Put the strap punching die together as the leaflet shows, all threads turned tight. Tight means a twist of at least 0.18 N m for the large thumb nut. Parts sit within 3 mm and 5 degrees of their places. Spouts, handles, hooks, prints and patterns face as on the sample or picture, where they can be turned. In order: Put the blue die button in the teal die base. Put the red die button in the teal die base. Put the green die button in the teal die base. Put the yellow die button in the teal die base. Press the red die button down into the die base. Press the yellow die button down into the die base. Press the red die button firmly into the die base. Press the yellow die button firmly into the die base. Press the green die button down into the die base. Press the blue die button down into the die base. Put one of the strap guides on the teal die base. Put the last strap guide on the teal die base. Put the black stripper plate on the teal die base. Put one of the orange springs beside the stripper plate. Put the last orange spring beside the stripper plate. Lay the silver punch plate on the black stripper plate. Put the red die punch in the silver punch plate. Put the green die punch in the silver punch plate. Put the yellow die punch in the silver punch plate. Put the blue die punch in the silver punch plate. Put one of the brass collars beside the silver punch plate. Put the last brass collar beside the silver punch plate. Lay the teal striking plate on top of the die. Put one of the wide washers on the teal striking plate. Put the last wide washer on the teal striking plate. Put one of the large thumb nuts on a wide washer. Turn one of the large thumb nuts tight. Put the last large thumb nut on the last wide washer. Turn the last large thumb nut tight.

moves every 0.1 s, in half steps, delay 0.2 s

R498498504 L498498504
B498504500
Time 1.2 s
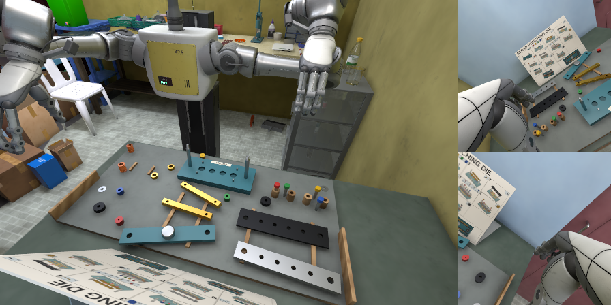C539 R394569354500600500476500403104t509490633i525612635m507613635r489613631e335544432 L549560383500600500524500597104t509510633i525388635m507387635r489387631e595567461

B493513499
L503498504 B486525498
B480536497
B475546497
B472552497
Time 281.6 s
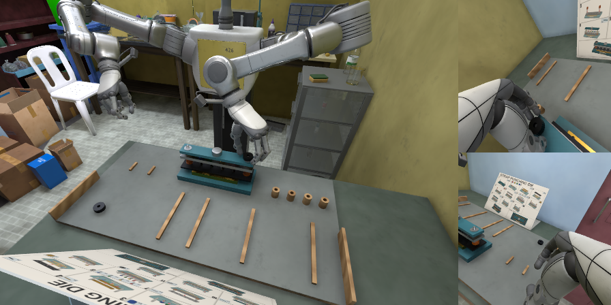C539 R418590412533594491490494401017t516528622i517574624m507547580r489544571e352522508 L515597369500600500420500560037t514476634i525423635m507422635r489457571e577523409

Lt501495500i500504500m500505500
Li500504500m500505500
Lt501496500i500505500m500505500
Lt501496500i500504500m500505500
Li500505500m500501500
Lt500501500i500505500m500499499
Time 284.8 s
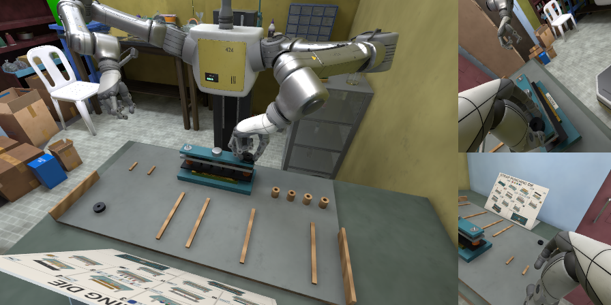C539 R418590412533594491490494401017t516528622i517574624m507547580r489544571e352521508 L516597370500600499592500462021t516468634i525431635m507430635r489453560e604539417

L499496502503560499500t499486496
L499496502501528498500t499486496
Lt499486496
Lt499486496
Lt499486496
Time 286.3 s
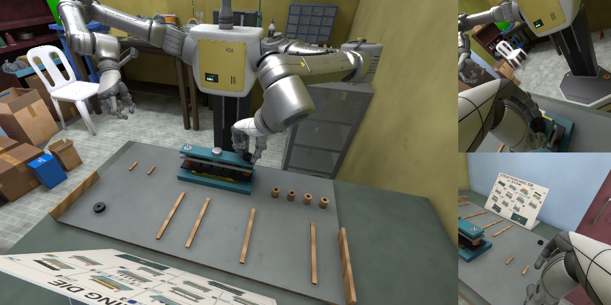C539 R418590412533594491490494401017t516528622i517574624m507547580r489544571e352522508 L516597369500600500562500422026t515470634i525429635m507428636r489453560e590543408

L501500503i500497500r500503507
Lr500501506
Lr500500504
L501498503500494500500r500500503
L501498503500468500500r500500502
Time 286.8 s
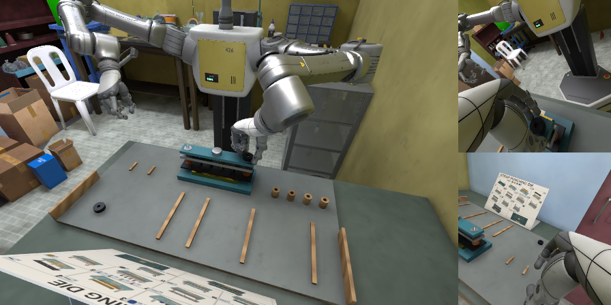C539 R418590412533594491490494401017t516528622i517574624m507547580r489544571e352522508 L516597370500600500562500422037t514476634i526423635m507423636r489457568e590543408

L503498504500440500500e547484526
L504498506500428500500r500500501
L502496505499424502500
L500498504499420502500
L500500504499418502500e549468542
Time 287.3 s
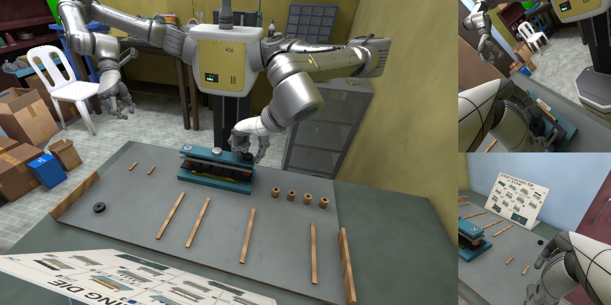C539 R418590412533594491490494401017t516528622i517574624m507547580r489544571e352522508 L516597370501600500586499449037t514476634i526423635m507423636r489456571e599540413

L500500504499414502500
L498498504497412501500
L497498505497414501500
L497498505499416502500
L496498505499414502500
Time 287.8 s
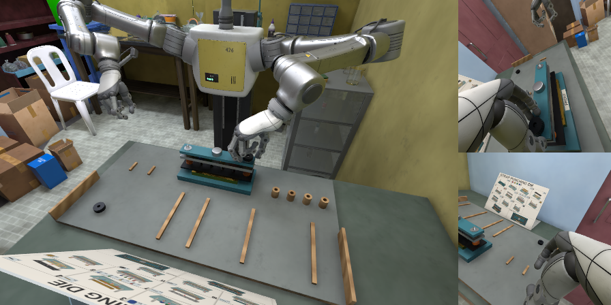C539 R418590412533594491490494401017t516528622i517574624m507547580r489544571e352522508 L516597370502600500597498523037t514476634i526423635m507423636r489457571e611532424

L496498503497410501500
L495498502497408501500
L496498500497406501500e459502465
L497498501497408501500
L497498501498410499500
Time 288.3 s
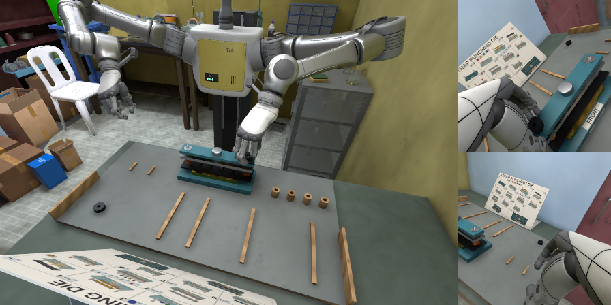C539 R418590412533594491490494401017t516528622i517574624m507547580r489544571e352522508 L515597371501600501551499586037t514476634i526423635m507423636r489457571e611532424

L498498499499412497500e420486454
L498498499499416497500
L500498500499420497500
L499498502499422497500
L500498500499424497500e423492471
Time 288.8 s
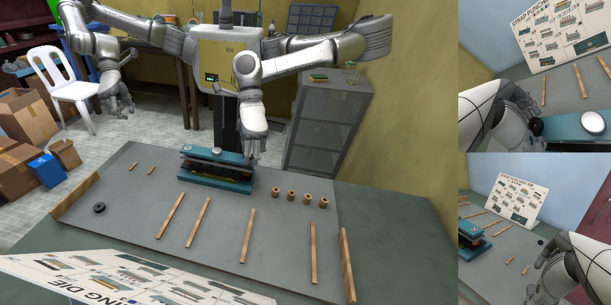C539 R418590412533594491490494401017t516528622i517574624m507547580r489544571e352522508 L515597370499600501472499596037t514476634i526423635m507423636r489457571e595529414

L502498501499428497500e426484479
L501498503499450497500
L501498503
L502498501501496498500
L504498502
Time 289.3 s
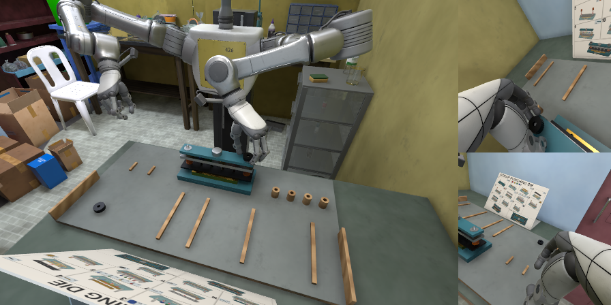C539 R418591412533594491490494401017t516528622i517574624m507547580r489544571e352521508 L514597370500600500421500561037t514476634i526423635m507423636r489457571e578527408

Lt500499500i500501500m500502500
Lt501495500i500505500m500505500
Li500505500m500506500
Lt501495500i500505500m500506500
Lt501496500m500500499
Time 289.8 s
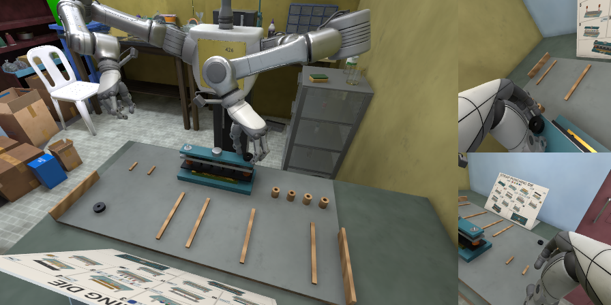C539 R418590412533594491490494401017t516528622i517574624m507547580r489544571e352521508 L515597370501600500420501560034t514475634i526424635m507425636r489457571e577527408

Lt501496500i500500499
Lt501496500i500499500
Lt501496500
Lt500499500
Lt500496499i499503499m500503499r500500499
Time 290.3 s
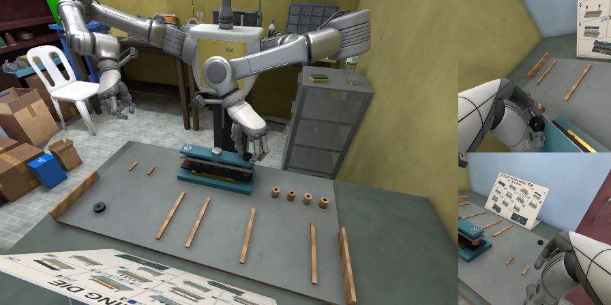C539 R418590412533594491490494401017t516528622i517574624m507547580r489544571e352521508 L515597370501600500420501560026t515468634i526427635m507425635r489457571e577527408

Lt501491497i499506498m500506498r500500497
Lt501485495i499508497m500509497
Lt501486495i499507498r500500497
Lt501487496i499507499r500500497
L501498503500502500500t501487496r500500497
L501498503499526502500t500487497r500500497e517500506
L501498503499558502500t500487496i499507498r500499497
L503498504500576500500t500487496r500499497
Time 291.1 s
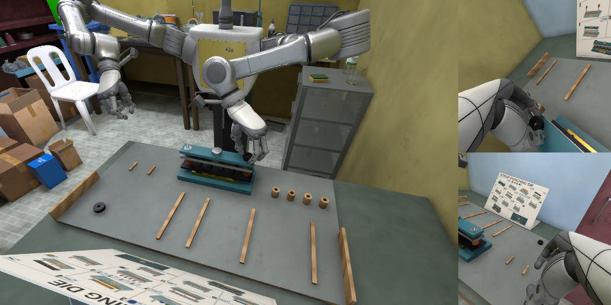C539 R418590412533594491490494401017t516528622i517574624m507547580r489544571e352521508 L514597370501600500420501560022t516465634i526428635m507426635r489456566e577527408

L503498504500582500500t500487496r500499497e571510527
L501498503501586503500t500487496r500499497
L501498503501590503500t500487496
L501498503499594502500t500487496i499505499r500499499e580514542
L501498503499598502500t500486496r500499499
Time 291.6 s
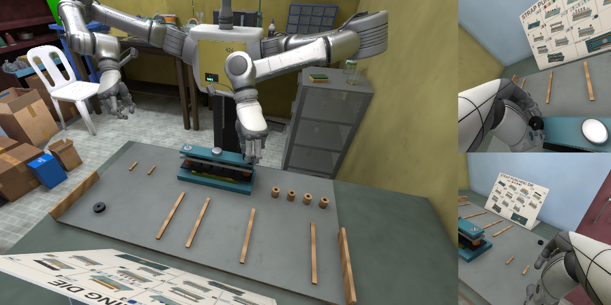C539 R418590412533594491490494401017t516528622i517574624m507547580r489544571e352522508 L515597370501600500474500597022t516466634i525429635m507427635r489455562e594528414

L501498503501602503500t500486496
L502498501501602503500t500486496
L502498501501596503500t500486496e522488524
L500498500499590502500t500486496m500506498
L500498500499584502500t500486496
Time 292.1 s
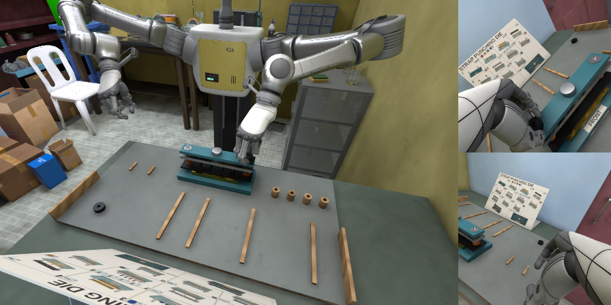C539 R418590412533594491490494401017t516528622i517574624m507547580r489544571e352521508 L515597371501600500553499585022t516466634i525430635m507427635r489454560e611531425

L498498499502582501500t500485496e484524477
L497498501502584501500t500485496i500504499
L496498503502588501500t500485496m500504499
L496496503503590499500t500485496
L496496505503590499500t500485496
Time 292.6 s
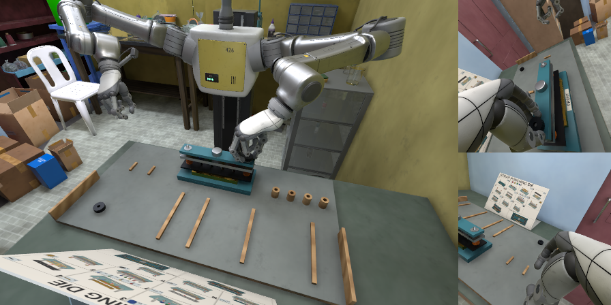C539 R418590412533594491490494401017t516528622i517574624m507547580r489544571e352522508 L516597370500600499599500514022t516467634i525430635m507428634r489454560e610533424

L496498505503588499500t500486495e428530447
L496496505503586499500t500485495
L495496506503580499500t499486495
L495496506503554499500t499486495
Lt499485496
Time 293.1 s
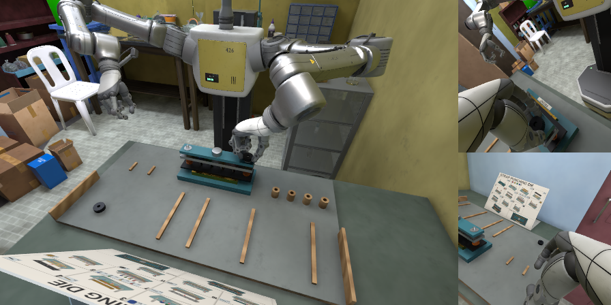C539 R418590412533594491490494401017t516528622i517574624m507547580r489544571e352522508 L516597369499600499579500439022t516467634i526429635m506428635r489454560e596541412

L497496507502506496500t499485496
Lt499484496
Lt499484495
Lt499487496i499504499m500503499
Lt500495499i500502500m500501500
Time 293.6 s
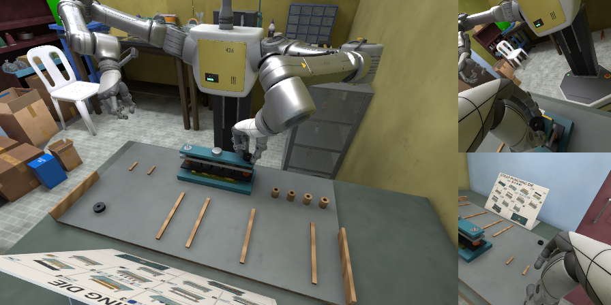C539 R418590412533594491490494401017t516528622i517574624m507547580r489544571e352522508 L516597369499600500563500422023t516467634i526429635m506428635r489454560e590543408

L498498504t500501500i500499500m500499500
hold
L498498504500498500500t500501500i500499500m500499500
L500498504500474500500i500499500m500499500e517488510
L502498505500446500500t500502500i500497500m500497500
L503496508502430501500t499506499i500495500m500495500r500501503
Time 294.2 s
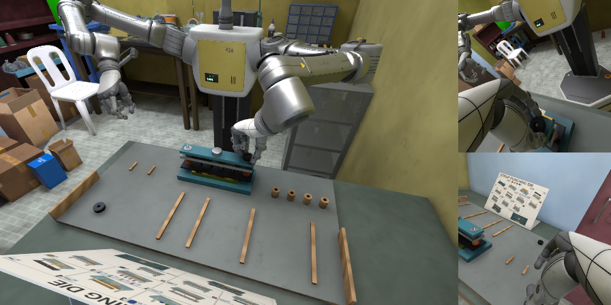C539 R418591412533594491490494401017t516528622i517574624m507547580r489544571e352522508 L516597369499600500565500424027t515470634i526428635m506427635r489454560e590543408

L503498508502424501500t499507499i500496500m500496500r500501506
L502498505502420501500t499505500m500498500r500501506e554474541
L500498504500416500500t500501500r500501506
L500500504500412500500r500501505
L499500506499410502500t500499500r500501504
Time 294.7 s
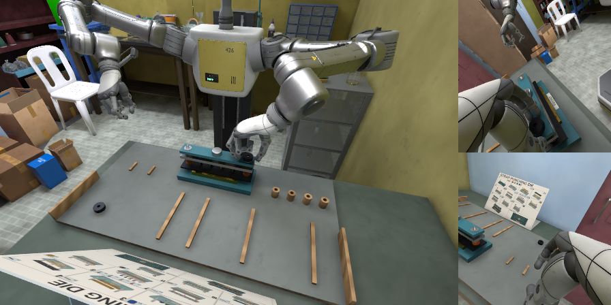C539 R418590412533594491490494401017t516528622i517574624m507547580r489544571e352522508 L516597370500600500598500480038t514477634i526423635m506422635r489455566e604537417

L499498506499410502500r500501503
L499498506499414502500
L497498505499416502500
L496498505499416502500
L496500503499416502500e482506481
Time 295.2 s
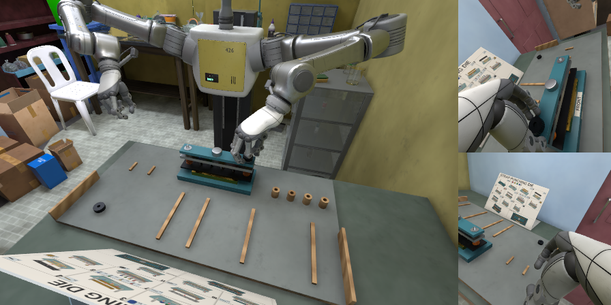C539 R418590412533594491490494401017t516528622i517574624m507547580r489544571e352522508 L516597370500600501582499557037t514476634i526423635m506422635r489457571e613530427

L497500501499420502500
L497498501498424499500
L497498501498428499500
L499498502498448499500e457492473
hold
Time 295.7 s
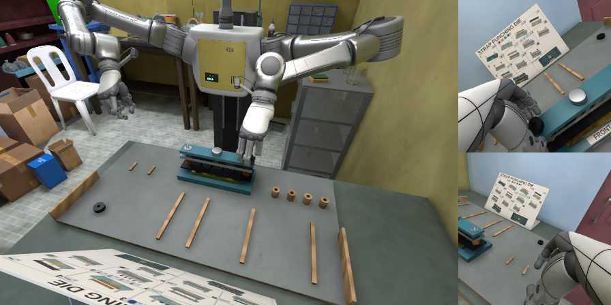C539 R418590412533594491490494401017t516528622i517574624m507547580r489544571e352521508 L515597370499600500523500597037t514476634i526423635m506422635r489457571e608531422

L501498503501494498500
hold
hold
hold
hold
Lt500498500i500502500m500502500
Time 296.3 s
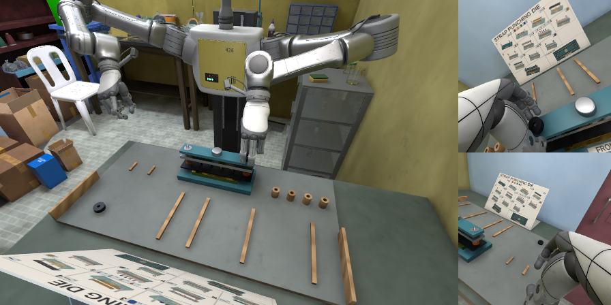C539 R418590412533594491490494401017t516528622i517574624m507547580r489544571e352522508 L515597370499600500507500600037t514476634i526423635m506422635r489457571e603530419

Lt501496500i500505500m500504500
hold
Lt501496500i500505500m500504500
Lt501497500i500505500m500499500
Lt500497500i500505500
Lt500497500i500502500
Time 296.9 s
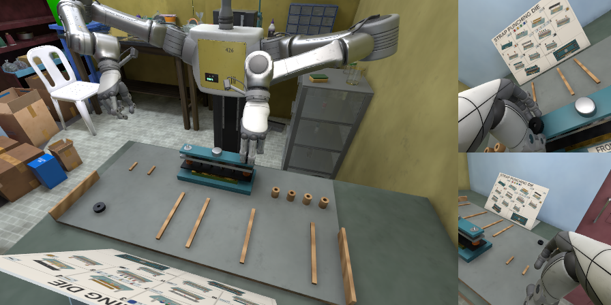C539 R418590412533594491490494401017t516528622i517574624m507547580r489544571e352522508 L515597370499600500507500600028t515471634i526429635m506426635r489457571e603530419

Lt501497500i499500500
Lt501497500
Lt501497500
Lt500499500i500503499m500501500
Lt501487496i499510497m500507498r500500498
Lt502481494i499512497m500510497r500500497
Lt502480493i498512497r500500497
Lt502477491i498513496m500510496r500500497
L502498501t503472489i497516495m500512496r500500497
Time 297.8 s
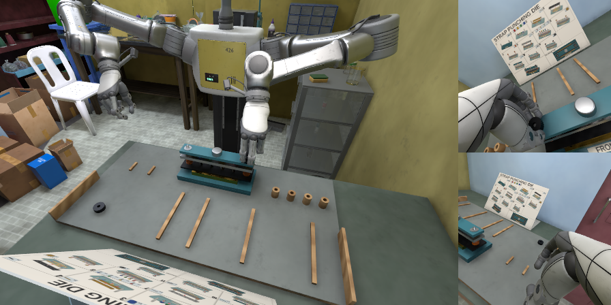C539 R418590412533594491490494401017t516528622i517574624m507547580r489544571e352522508 L515597370499600500507500600021t516466634i526431635m506426635r489457569e603530419

Lt502472489i497516494m500513495r500500497
Lt502473489r500500497
L502498501500506500500t502472488r500499497
L501498503500526500500t503472489m499512496r500499497
L503498504500544500500t503471488r500499497
L504498502499552502500t503467485i497517494m500515494r500499498
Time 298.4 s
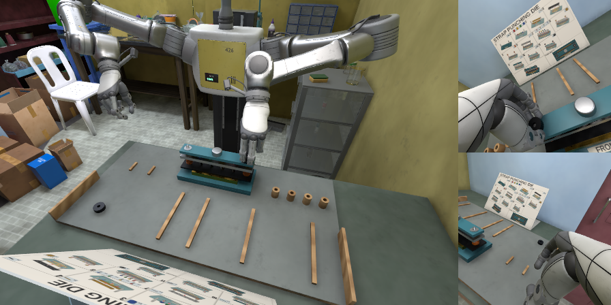C539 R418590412533594491490494401017t516528622i517574624m507547580r489544571e352522508 L515597370499600500509500600020t516466634i526432635m507427634r489456564e603530419

L504498500499546502500t504464483i497518493m500517493
L505496498497528501500t504462481i497519493m500519492r500498499
Lt504463481
L504498497500502500500t504463481
Lt504463481
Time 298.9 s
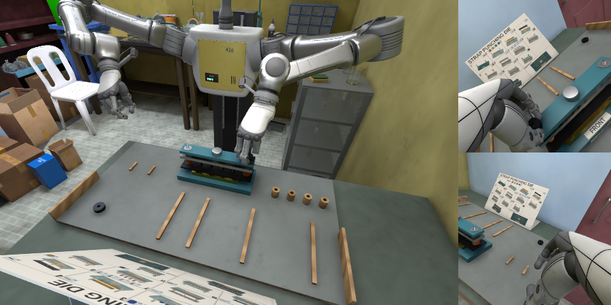C539 R418590412533594491490494401017t516528622i517574624m507547580r489544571e352522508 L515597371499600500544501590017t516464633i525434635m505427635r489455561e610532424

Lt504463481
Lt502474489i498512495m501512495
L502498501t500494498i500503499m500503499
L499498502t500501500i500499500m500499500
hold
L501498503500494500500i500499500m500499500
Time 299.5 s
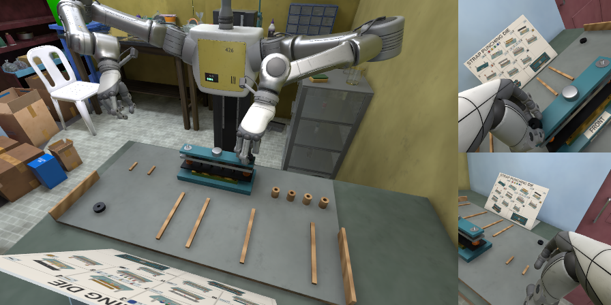C539 R418590412533594491490494401017t516528622i517574624m507547580r489544571e352522508 L514597371499600500544501590019t516465633i526434635m505426635r489453560e610532424

L502498501500474500500t500500499i500499500
L503498499500456500500t500502500i500496500m500497500e472494480
L504498497500448500500t498509500i499490500m501492500r500502504
L503498499500454500500t498510500i499489500m501493500r500501506
L502498501500474500500t499508500i500493500m501496500r500501506
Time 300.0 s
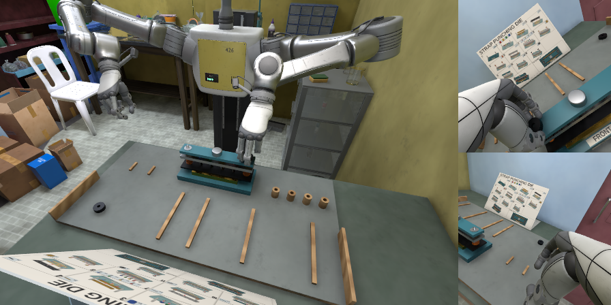C539 R418590412533594491490494401017t516528622i517574624m507547580r489544571e352522508 L515597370499600500523501597025t516468633i526430635m505424635r489453560e607531422

L501498503t500503500i500498500m501501500r500501506
Lt500500501i500501501r500502505
Lt500499501m501503501
Li500501500
Lm500503500r500500501
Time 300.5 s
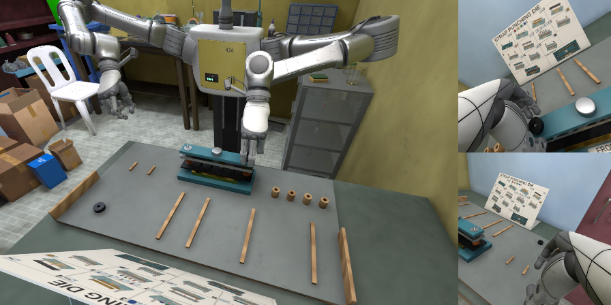C539 R418590412533594491490494401017t516528622i517574624m507547580r489544571e352522508 L515597370499600499507501600040t514477634i525422636m507419635r489456570e603530419

hold
L499500502
hold
L501498503
hold
L501498503t500499500
Lt501496500i500503500m500504500
Lt501495500i500504500m500505500
Lt501495500i500504500
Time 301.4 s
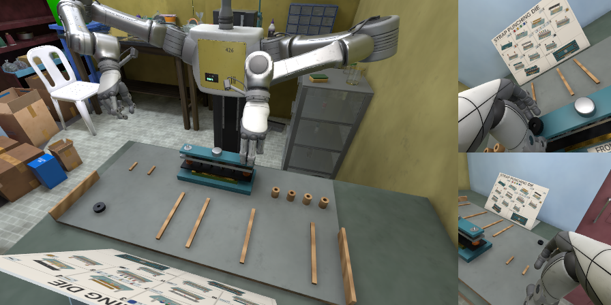C539 R418590412533594491490494401017t516528622i517574624m507547580r489544571e352522508 L515597370499600499507501600037t514476634i525423635m507423635r489457571e603531419

Lt501496500i500504500m500499500
Lt501496500i500504500m500499500
Lt501496500i500504500
Lt501496500i500504500
Lt500499500i500501500m500501500
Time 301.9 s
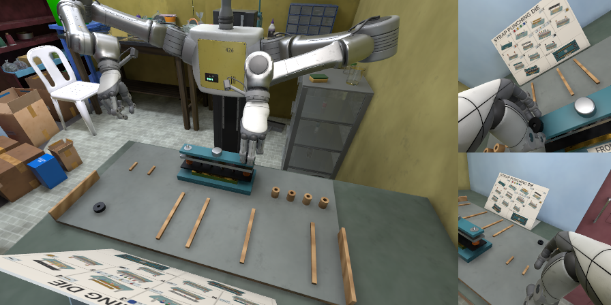C539 R418590412533594491490494401017t516528622i517574624m507547580r489544571e352522508 L515597370499600500507501600027t515469634i525429635m507425635r489457571e603531419

Lt501487496i499506498m500507498r500500498
Lt502475491i498512496m500513496r500500497
Lt503468487i498515495m499516494r500500497
Lt503470487r500500497
Lt504467485i498517494m499517493r500500497
Lt504463483i497519493m500519492r500500497
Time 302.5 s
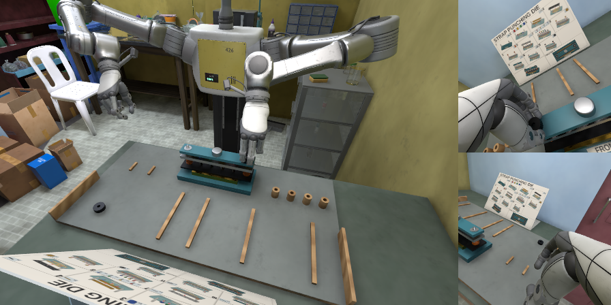C539 R418590412533594491490494401017t516528622i517574624m507547580r489544571e352522508 L514597370499600500507501600020t516465634i525432635m506427635r489457568e603531419

Lt505461480i497520492m500521491r500500497
Lt504461480r500499497
L504498502500516500500t504461480r500499497
L504498502500536500500t504461480r500499497
L506498501500550500500t504462480i497516493m500522490r500499498
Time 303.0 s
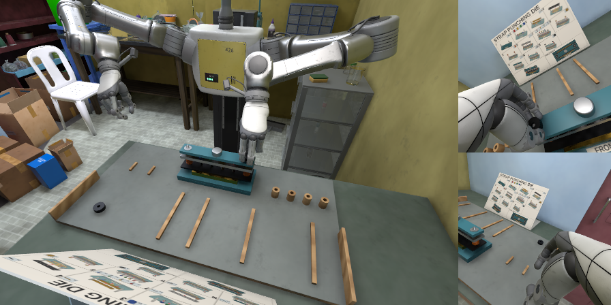C539 R418590412533594491490494401017t516528622i517574624m507547580r489544571e352522508 L514597371499600500508501600018t516464633i526434634m506426635r489456563e603531419

L509496500500552500500t504463481i497513495m499523490
L510496498500538500500t503464481i498510496r500498499e523498517
L509496495t503464482i498506498m499524489e507494508
Lt503465482
Lt503465482
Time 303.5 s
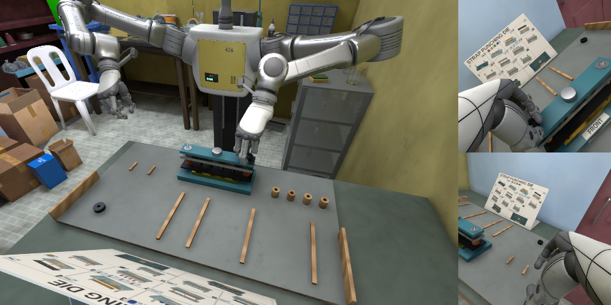C539 R418590412533594491490494401017t516528622i517574624m507547580r489544571e352522508 L514597371499600500543500590011t517461632i525442632m505426635r489454561e609532423

Lt502466482m502522490
L505496498t500473488i500502499m502518493r499500499
L498498504t499481492i500498500m502514494
L496496505t497489496i501494502m502511496
L498494504500502500500t496494498i501493503m502509497
L501488503t495500500i500497501m501507498
